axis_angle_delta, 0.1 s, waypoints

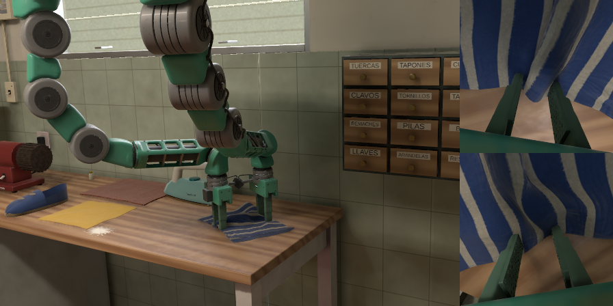R 539 -46 3, 1 0 -100, 45 90 0, 40. L 402 25 3, 1 0 -100, -45 -89 0, 34. Base. Camera -844 -1056 579, 76 62 -20, 63 -78 -5

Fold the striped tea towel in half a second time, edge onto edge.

right position: 1.4 -0.7 -0.1; rotation: -0.73 0.68 -0.10 0.5; gripper: 4.0
left position: -0.1 0.1 -0.4; rotation: 0.28 0.94 0.20 0.4; gripper: 3.4
base: -0.1 0.0 -0.1
